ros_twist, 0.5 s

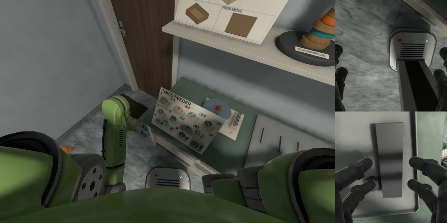R 122 -586 63, 0 1 -100, -80 60 0, 49, tips 19 -32 147, 18 33 147, -18 32 147, -18 -32 147. L 324 211 180, 0 0 -100, 0 -100 0, 126, tips 18 74 147, 18 -74 147, -18 -74 147, -18 74 147. Base. Camera 99 3 781, 53 3 -85, 6 -100 0

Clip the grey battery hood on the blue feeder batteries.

right_twist: {linear: {x: 0.002, y: 0.004, z: -0.066}, angular: {x: -0.01, y: 0.00, z: 0.02}}
right_gripper: {position: 0.049}
right_thumb: {thumb_x: 0.000, thumb_y: 0.000, thumb_z: 0.000}
right_index: {index_x: 0.000, index_y: 0.000, index_z: 0.000}
right_middle: {middle_x: 0.000, middle_y: 0.000, middle_z: 0.000}
right_ring: {ring_x: 0.000, ring_y: 0.000, ring_z: 0.000}
left_twist: {linear: {x: 0.000, y: 0.000, z: 0.000}, angular: {x: 0.00, y: 0.00, z: 0.00}}
left_gripper: {position: 0.126}
left_thumb: {thumb_x: 0.000, thumb_y: 0.000, thumb_z: 0.000}
left_index: {index_x: 0.000, index_y: 0.000, index_z: 0.000}
left_middle: {middle_x: 0.000, middle_y: 0.000, middle_z: 0.000}
left_ring: {ring_x: 0.000, ring_y: 0.000, ring_z: 0.000}
cmd_vel: {linear: {x: 0.000, y: 0.000}, angular: {z: 0.000}}
